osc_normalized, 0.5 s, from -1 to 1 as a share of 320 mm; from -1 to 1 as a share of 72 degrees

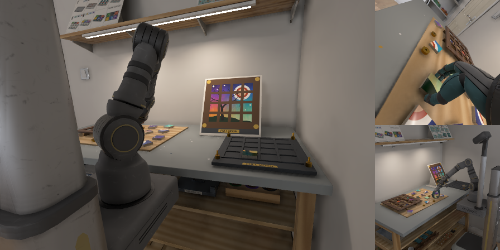R 411 227 24, 0 0 -100, 40 92 0, 48, tips 13 10 104, 18 70 105, 3 70 105. Base. Camera -298 -327 273, 91 36 -22, 35 -93 -6

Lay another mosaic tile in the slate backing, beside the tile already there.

[0.000, 0.000, 0.000, 0.000, 0.000, 0.000, 0.27, 0.002, 0.032, -0.004, 0.000, -0.016, -0.003, 0.000, -0.002, 0.000, 0.000, 0.000, 0.000]
